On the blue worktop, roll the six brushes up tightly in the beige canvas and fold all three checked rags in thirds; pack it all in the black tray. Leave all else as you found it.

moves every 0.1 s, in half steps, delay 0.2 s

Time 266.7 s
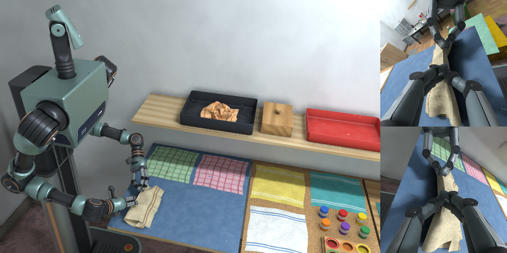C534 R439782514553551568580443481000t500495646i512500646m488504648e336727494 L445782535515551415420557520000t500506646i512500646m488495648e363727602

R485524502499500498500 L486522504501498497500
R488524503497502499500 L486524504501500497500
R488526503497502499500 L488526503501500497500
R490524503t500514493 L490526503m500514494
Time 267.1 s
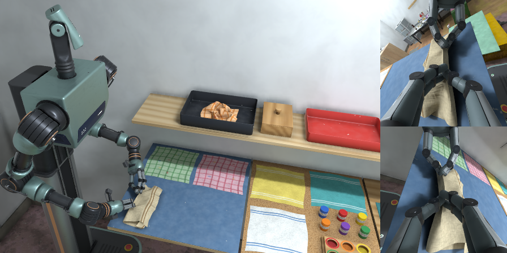C534 R436787515554551567579442481000t500495646i512500646m488504648e334726494 L442787536517551415421558519000t500506646i512500646m488495648e361726602

R494514501t500510495i500495497m500491495 Lt500490495i500504497m500510495
R500502500t500504498i500501499m500497497 L502502499t500497498i500499499m500504498
R503498498t500492499i500512500m500508498 Lt500508499i500488500m500493498
R504496500t500497500i500505500m500502499 L502496499t500503500i500494501m500498499
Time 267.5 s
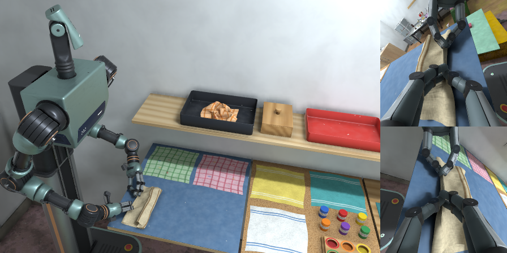C534 R435790515554551567579441481000t500495646i512501646m488505648e334726494 L441790536517551416421559520000t500506646i512499646m488494648e361726603

Rt500488500i500511500m500510499 L502496499t500511500i500488501m500489499
R500496500t500495500i500505500m500505500 L500496500t500504500i500495500m500495500
R496494500t500491500i500510500m500510500 L497494502t500509500i500490500m500491500
R492494502t500497500i500505500m500504500 L492494502501498502500t500503500i500496500m500497500
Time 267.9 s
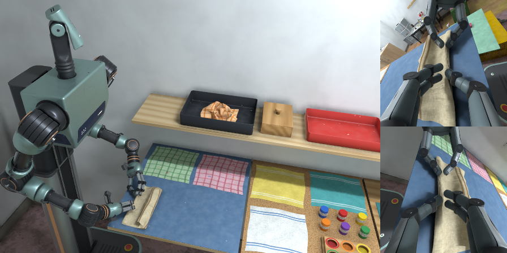C534 R435790515554551567579441481009t500486645i512511646m488512646e334726494 L441790536517551416421559520009t500514645i512488647m488487646e361726602

R488494503499500503500t500493500i500509500m500508500 L488494503t500507500i500492500m500493500
R486494504499502503500t500496500i500505500m500504500 L486494504502500503500t500504500i500496500m500496500
R486492504499502503500t500493500i500507500m500507500 L488494503504500502500t500507500i500493500m500493500
R490492503499502505500t500496500m500504500 L491492501503498505500t500504500i500496500m500496500
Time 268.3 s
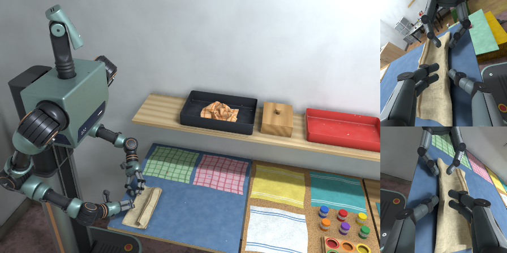C534 R433788516554552566579442480022t500480645i512519646m488519646e332725496 L439789537517552416420557520022t500520645i512481647m488481646e359725602

R498488501500500507500t500494500i500506500m500506500 L497486499504498507500t500506500i500493500m500493500
R504482500502500511500 L503482498505500509500t500503500i500496500m500496500
R508474498501502513500t500494500i500506500m500506500 L506476499504498511500t500506500i500493500m500493500
R508472498500502516500t500496500 L509472499505498513500t500504500i500496500m500496500
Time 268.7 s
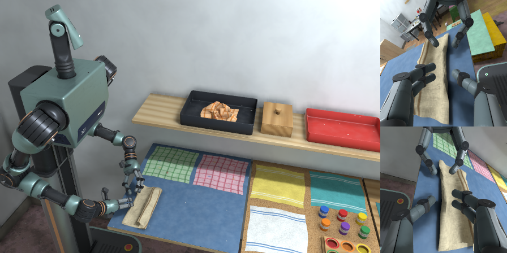C534 R432786516551555566582447480034t500474646i512525646m488525646e331724497 L438786537515555418418553521034t500526645i512475647m488475646e357724601

R507474500500502516500t500494500i500506500m500506500 L508474498506500515500t500506500i500494500m500494500
R509478499502500515500t500496500 L508478498506500515500
R510486497501500513500t500494500i500506500m500506500 L510486497505498513500t500506500i500494500m500494500
R510492494501502513500t500496500i500504500 L512492497506498510500t500504500i500496500m500496500
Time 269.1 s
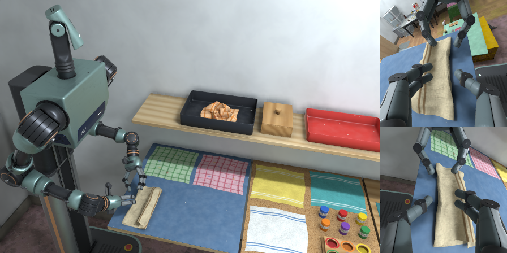C534 R433781516546560565588457479046t500468646i512531646m488531646e334725500 L439781537510560421412543522045t500532646i512469647m488469646e359725598

R515494494501502513500t500494500i500506500m500506500 L515494498506498510500t500506500i500494500m500494500
R517494493501500513500t500496500i500504500 L518494499505500513500t500504500i500496500m500496500
R518496492502500511500t500495500i500506500m500506500 L521496497504500511500t500506500i500494500m500494500
R522498490502500511500i500504500m500504500 L524498498504500511500t500504500i500496500m500496500
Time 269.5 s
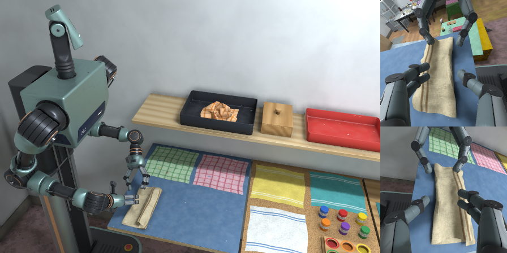C534 R436779514540564565591466478057t500462646i512537646m488537646e339728499 L442779536505564424409534522057t500538646i512464647m488464646e363728596

R525498488503500512500t500495500i500506500m500506500 L526498497504500511500t500506500i500494500m500494500
R524498486503500512500i500504500m500504500 L527498498504500511500t500503500i500496500m500496500
R526500485500500512500t500494500i500506500m500506500 L530500499504500511500t500505500i500494500m500494500
R526500485501500509500i500504500m500504500 L530500499503500510500t500504500
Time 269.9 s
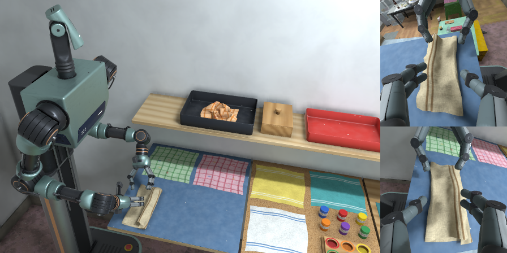C534 R441779512534566566594475477068t500457646i512542646m488542646e346732495 L448779536500567426406525523068t500543646i512458647m488458646e371732595

R518498492501500506500 L520498498
R503500498
L498498501
hold
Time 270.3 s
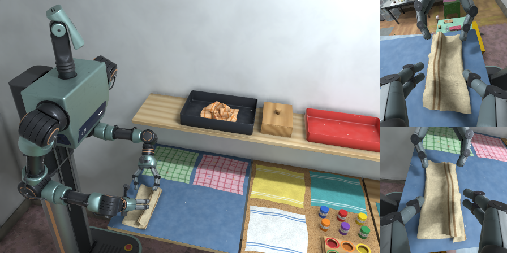C534 R445779510531568567595480477075t500453646i512546646m488546646e351735492 L452779535496568427405520524075t500547646i512454647m488454646e377735595

R500498500 L500500500
R510506497 L508508498
R517516493499500498500 L517516497
R518520492 L520520495
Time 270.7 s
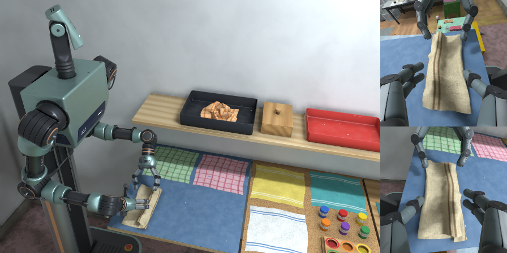C534 R446780509531568567595479477076t500453646i512546646m488546646e351735492 L452780535497568427405521524076t500547646i512454647m488454646e377735595

R518520494t500501500i500499500m500499500 L519520496t500499500i500501500m500501500
R514518496t500505500i500496500m500496500 L514518496t500496500i500503500m500504500
R511518496t500503500i500497500m500497500 L511518498t500497500m500503500
R510518497501500502500t500503500i500497500m500497500 L510518497t500497500m500503500
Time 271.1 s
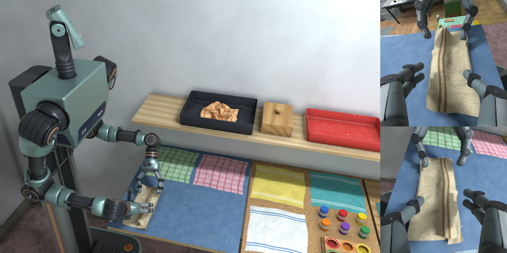C534 R450784508531568567595479477074t500454646i512545646m488545646e355736490 L457785535496568427405521524074t500546646i512455647m488455646e382736595

R508520498502500503500i500498500m500498500 L508518498499500503500t500498500i500503500m500502500
R508520498502500503500t500504500i500497500m500497500 L508520498500500504500t500497500m500503500
R508518498502500503500t500503500i500497500m500497500 L509520499501500506500t500497500i500503500m500503500
R506514499502500503500t500503500i500497500m500497500 L506516499500500504500
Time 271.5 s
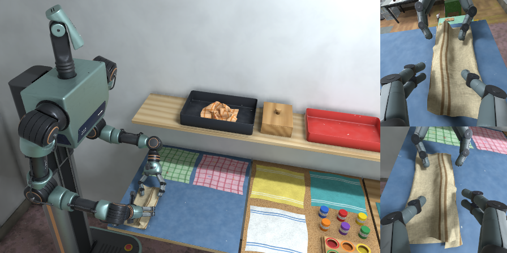C534 R452789507530568567595481477067t500457646i512542646m488542646e358737488 L459789534495568426405519524067t500543646i512458647m488458646e385737595

R504510500502500503500t500503500i500497500m500497500 L504510500499500503500t500494500i500505500m500505500
R503506501i500498500m500498500 L504504500t500499500i500501500m500501500
R503502498499500498500t500506499i500495500m500495500 L503502501499500498500t500495500i500503500m500503500
R503500498500500496500t500505500i500495500m500495500 L502502499500500496500t500492499i500506499m500506499
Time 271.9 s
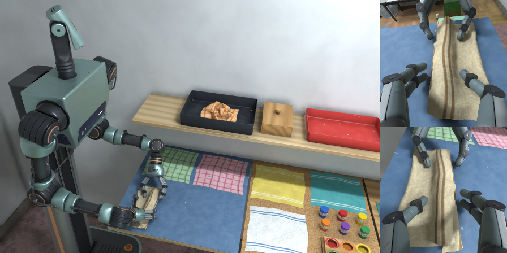C534 R453792507528567568596484477061t500461646i512539646m488539646e361738487 L460791534493567426404516524060t500539646i512461647m488462646e388738595

R504500500500500496500t500505500i500495500m500495500 L502502499500500496500
R504500500t500504500i500495500m500495500 L503502498500500496500t500489498i500509499m500509499
R504498500498500497500t500505500i500495500m500495500 L506500499500500496500t500493499
R506498499i500495500m500495500 L506498499t500492499i500508500m500508500
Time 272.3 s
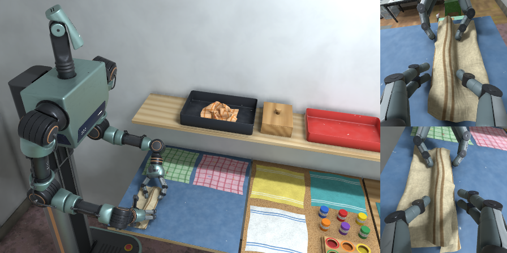C534 R454792507530567568595481477050t500466645i512533646m488534646e361738486 L461792533495567426405519524047t500531644i512467646m488468646e388738595

R506498499t500504500i500495500m500495500 L506496499t500492499i500508499m500508499
R504496500501500506500t500505500i500495500m500495500 L506496499501500506500t500492499i500507499m500508499
R503494498504500514500t500502500i500499500m500498500 L504494500504500514500t500492499i500507499m500507499
R506492499505500520500t500506499i500496499m500495499 L504492500505500520500t500493499i500505499m500507499
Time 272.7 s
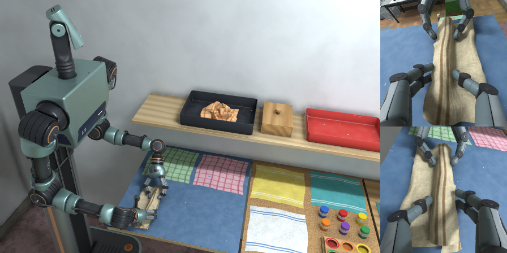C534 R455791507529567568596482477040t500471645i512528646m488528647e363738486 L462791533494567426405518524030t500523644i512476645m488475645e390738595

R506490499505500525500t500510497i500492498m500492498 L506490499505500525500t500498500i500501500m500504500
R504488500506500522500t500511497i500491498m500492498 L506490499506500522500t500499501i500501501
R504486500505500516500t500509498i500493499m500493499 L503488498505500516500t500499501i500501501m500503501
R502486499t500506499i500495499m500494499 L502486499t500498500m500503500
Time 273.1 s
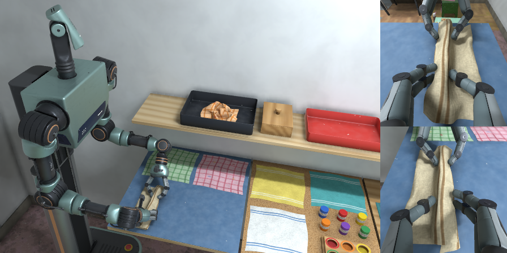C534 R457790506518568571597499476024t500480643i512521645m488521645e370739484 L464790533483568429403501524022t500519643i512480645m488480645e397739594

R500486500500500500500t500505500i500495500m500495500 L500484500500500500500t500497500i500503500m500504500
R498484501499500494500t500504500i500495500m500495500 L500484500499500494500t500497499i500504499m500504499
R498484501498500489500t500504500i500496500m500496500 L497486499496500489500t500497499
R496486500496500481500t500504499i500496499m500495499 L494486501496500481500t500497500i500503500m500503500
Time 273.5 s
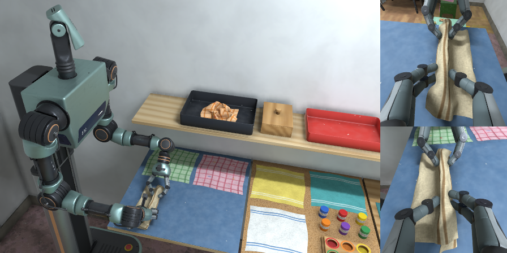C534 R457787506517568571597500476011t500487642i512515645m488515645e370739484 L464787533482568429403500524016t500516644i512482645m488483645e398739593

R494486501495500475500t500504499i500496499m500496499 L492486502495500475500t500497500
R492490502494500478500t500504499i500496499m500496499 L492490502494500478500t500497500i500502500m500502500
R492496502495500484500 L492496502496500486500t500497499i500503499m500503499
R492500502497500490500t500502500i500497500m500497500 L494498501497500490500t500497499i500504499m500504499
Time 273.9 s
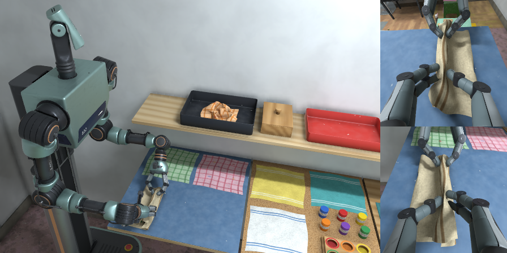C534 R457784506527567569596485477002t500491642i512511644m488511644e364739486 L463784533492568427404515524010t500513643i512485645m488486645e391739594

R494500501498500492500t500502500 L496498500497500490500t500497499
R496500500499500491500i500498500m500498500 L496500500498500492500
R497498502499500491500t500503500i500497500m500497500 L496500500498500492500t500498500i500502500m500502500
R497498502499500494500 L496498500499500494500t500498500i500502500m500502500
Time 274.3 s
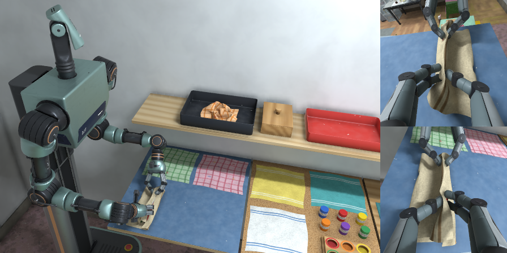C534 R456784507532566568595478477000t500493642i512509644m488508644e360738487 L463784533497567425405522523004t500510642i512489644m488489644e388738595

R498498501497500495500 L498498501499500494500t500498500i500502500m500502500
R497498499498500497500t500504499i500496499m500496499 Lt500497500i500503500m500503500
R498500501500500496500i500495499 L498498501498500497500
R500500500 Lt500497499i500503499m500503499
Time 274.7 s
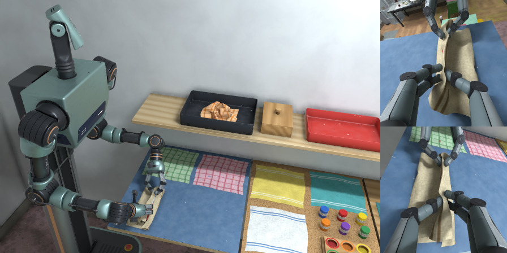C534 R455784507535566567594474477000t500493643i512508645m488508645e359738488 L463785533500566425406526523000t500508642i512491644m488491644e386737595

Rt500505498m500496499 Lt500496499i500503499m500503499
Ri500496499 Li500503499m500503499
hold
Rt500506498m500495499 Lt500496498i500504499m500504499
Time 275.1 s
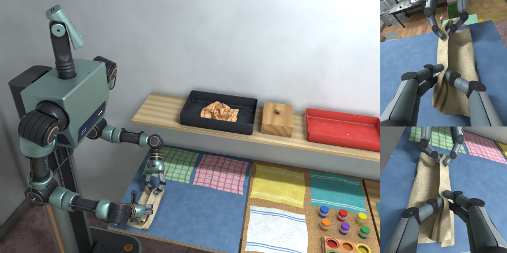C534 R456784507536565567593472477000t500494643i512507645m488507645e358737488 L462784533501565424407527523000t500506643i512492644m488493644e385737596

Ri500495498
Rm500495498
Rt500507497i500494498 Li500504499m500504499
Rm500494498 Lt500495498
hold
Lm500504499
Li500504499
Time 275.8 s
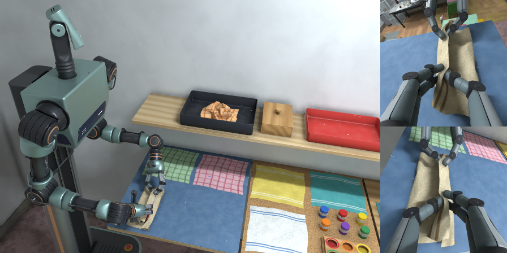C534 R456784507536565567593472477000t500494644i512507645m488506646e358737488 L462784533501565424407527523000t500506643i512494645m488494645e385737596

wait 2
R502498499501500502500 L503498498501500502500i500505498m500505498
R508496498500500504500 L510498497502500503500
R514496496500500504500 L514498496502500503500t500494497
R514498496500500504500 L514498496500500504500
R514500496500500504500 L512498497500500504500
R514498496502500503500 L513498499502500503500
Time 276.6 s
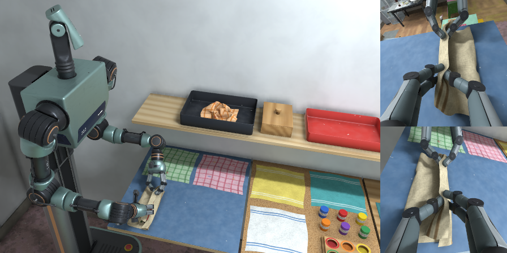C534 R458784506534566567594475477000t500494644i512506645m488506646e362738487 L465784532499566425406525523000t500506643i512494645m488494645e389738595

R512498497502500503500 L512498497502500503500
R511498496500500504500 L514498496500500504500
R514498496500500504500 L514498496500500504500
R514498496500500504500 L514500496500500504500
